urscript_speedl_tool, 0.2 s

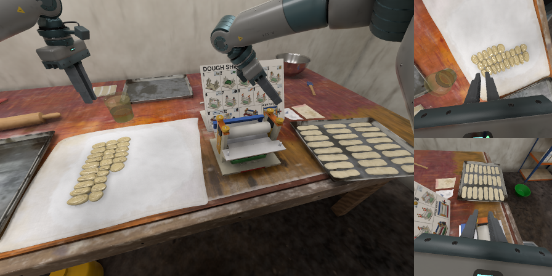R 235 275 508, 71 71 -3, -4 0 -100, 28. L -403 276 508, 0 100 -1, -5 -1 -100, 14. Base. Head 0 42. Camera 517, 0 67 74, 100 0 0

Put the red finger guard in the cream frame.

speedl(in_tool([0.000, 0.002, -0.002, 0.00, 0.00, 0.00]), a=5) # right
rq_move(199) # right
speedl(in_tool([-0.001, 0.002, -0.001, 0.00, 0.00, 0.00]), a=5) # left
rq_move(227) # left
set_base([-0.081, 0.226, 0.01])
set_head([0.00, 0.00])
